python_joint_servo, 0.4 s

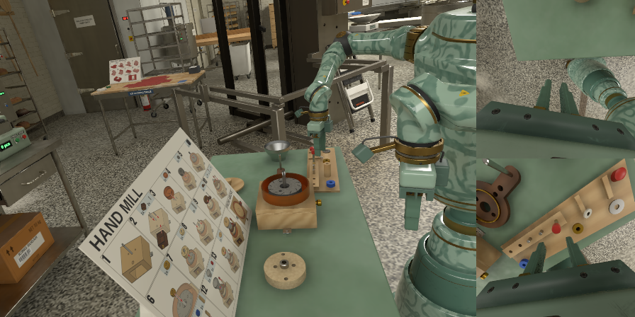R joints 100 63 -121 122 -125 77 -109, 370 -290 84, 0 1 -100, -52 -85 -1, 41. L joints 116 80 -110 132 127 -107 63, 336 338 220, 0 1 -100, -38 -92 0, 18. Torso joints 376. Base. Camera 582 825 598, 8 -91 -41, -99 -2 -14
right.servo_j([1.747, 1.093, -2.115, 2.125, -2.174, 1.348, -1.904])
right.gripper.move(0.041)
left.servo_j([2.023, 1.393, -1.913, 2.301, 2.219, -1.872, 1.098])
left.gripper.move(0.018)
torso.move(0.376)
base.move(0.000, 0.000, 0.000)

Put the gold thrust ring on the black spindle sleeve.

right.servo_j([1.713, 1.237, -2.193, 2.144, -2.253, 1.277, -2.053])
